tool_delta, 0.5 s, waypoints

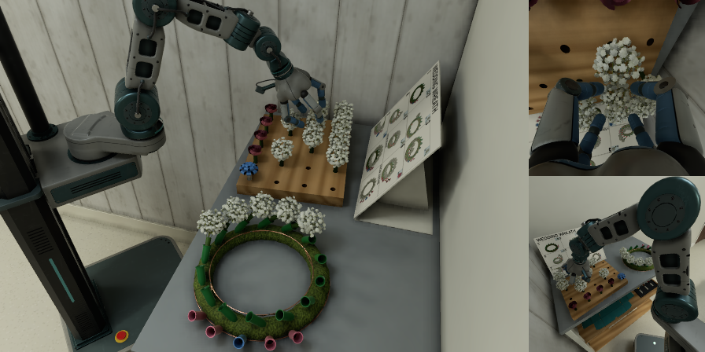R 122 671 1076, 49 86 9, 73 -47 49, 65, tips 0 -42 158, 43 0 157, 0 42 158, -43 0 157. Base. Camera 796, -1 65 76, 100 2 0

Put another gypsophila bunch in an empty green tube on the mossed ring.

R500500533500501500479t500511500i493500500m500489500r509500500 B500500500
